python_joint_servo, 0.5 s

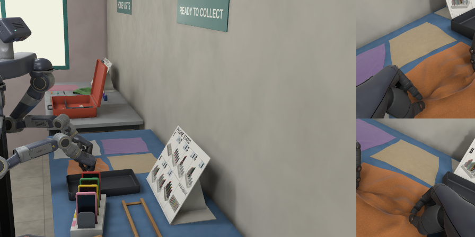R joints 49 34 -96 103 31 -57 29, 408 13 14, -13 24 -96, 87 50 1, 0, tips 15 40 123, 17 53 124, 7 45 63, -10 43 56, -22 42 51. L joints 12 -32 -22 126 -22 -58 43, 337 149 14, 13 -25 -96, -87 -49 0, 0, tips 16 -28 124, 18 -43 123, 7 -44 64, -10 -41 58, -21 -40 53. Torso joints 582. Base. Camera 1176 -1644 820, -19 94 -28, 98 21 4
right.servo_j([0.855, 0.587, -1.681, 1.793, 0.539, -0.993, 0.514])
right.gripper.move(0.000)
right.move_thumb(0.015, 0.040, 0.123)
right.move_index(0.017, 0.053, 0.124)
right.move_middle(0.007, 0.045, 0.063)
right.move_ring(-0.010, 0.043, 0.056)
right.move_little(-0.022, 0.042, 0.051)
left.servo_j([0.216, -0.560, -0.384, 2.204, -0.388, -1.007, 0.746])
left.gripper.move(0.000)
left.move_thumb(0.016, -0.028, 0.124)
left.move_index(0.018, -0.043, 0.123)
left.move_middle(0.007, -0.044, 0.064)
left.move_ring(-0.010, -0.041, 0.058)
left.move_little(-0.021, -0.040, 0.053)
torso.move(0.582)
base.move(0.000, 0.000, 0.000)

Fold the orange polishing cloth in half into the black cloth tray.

right.servo_j([0.842, 0.601, -1.654, 1.823, 0.552, -1.032, 0.524])
right.move_thumb(0.017, 0.060, 0.115)
right.move_index(0.020, 0.035, 0.116)
right.move_middle(0.007, 0.045, 0.062)
right.move_ring(-0.011, 0.044, 0.055)
right.move_little(-0.022, 0.042, 0.050)
left.servo_j([0.216, -0.549, -0.397, 2.242, -0.391, -1.054, 0.738])
left.move_thumb(0.017, -0.048, 0.119)
left.move_index(0.021, -0.029, 0.116)
left.move_middle(0.006, -0.046, 0.061)
left.move_ring(-0.010, -0.042, 0.055)
left.move_little(-0.021, -0.041, 0.051)
